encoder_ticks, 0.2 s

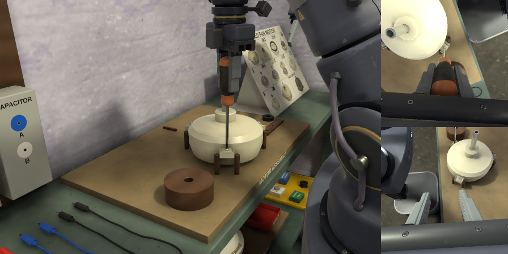R joints 72 9 37 97 15 90 -127, 330 -341 277, 1 70 -71, 100 0 1, 46. L joints -27 35 20 95 -27 69 -61, 383 -35 228, 0 1 -100, -87 50 0, 29. Torso joints 542. Base. Camera 60 577 405, 53 -77 -37, -83 -56 -3
2864,2154,2464,3152,2214,3067,603,46,1738,2444,2274,3134,1736,2834,1356,29,542,0,0,2048

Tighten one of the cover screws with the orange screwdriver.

2863,2154,2464,3151,2214,3068,604,46,1791,2453,2343,3144,1699,2837,1079,0,541,0,0,2048
